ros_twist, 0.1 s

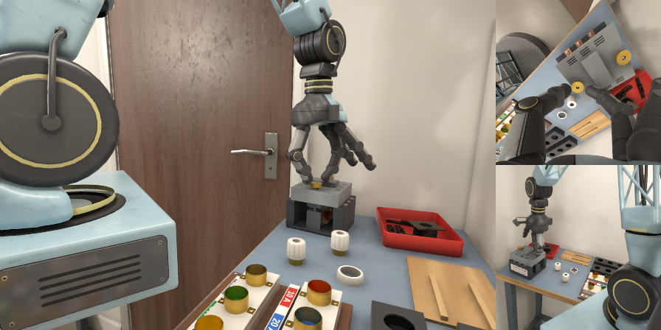R 551 36 142, 4 0 -100, 97 -23 4, 25, tips 0 -25 176, 30 125 157, 0 23 178, -30 125 157. Camera 88 -397 264, 53 83 -17, 84 -54 0

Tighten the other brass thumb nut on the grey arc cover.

twist: {linear: {x: 0.000, y: 0.000, z: 0.000}, angular: {x: 0.00, y: 0.00, z: 1.49}}
gripper: {position: 0.024}
thumb: {thumb_x: 0.000, thumb_y: 0.000, thumb_z: 0.000}
index: {index_x: 0.000, index_y: 0.000, index_z: 0.000}
middle: {middle_x: 0.000, middle_y: 0.000, middle_z: 0.000}
ring: {ring_x: 0.000, ring_y: 0.000, ring_z: 0.000}
